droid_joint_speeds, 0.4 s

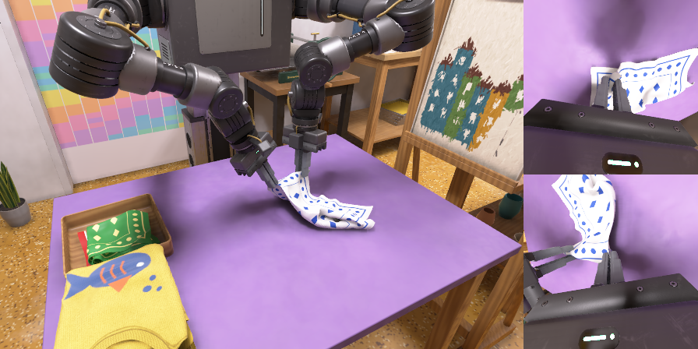R joints 85 21 -118 123 -39 -30 -24, 402 -33 885, 16 44 -88, 39 -85 -36, 2. L joints 87 9 -115 122 -68 -22 130, 380 73 876, 11 -7 -99, 94 33 8, 10. Torso joints 790. Base. Camera 1015 -375 1335, -76 39 -52, 46 89 0

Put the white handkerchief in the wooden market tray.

[-0.04, 0.03, -0.01, -0.05, 0.04, 0.03, -0.13, 1.00, -0.02, 0.00, 0.00, -0.05, 0.01, -0.01, 0.00, 0.94, 0.000, 0.000, 0.000, 0.000]
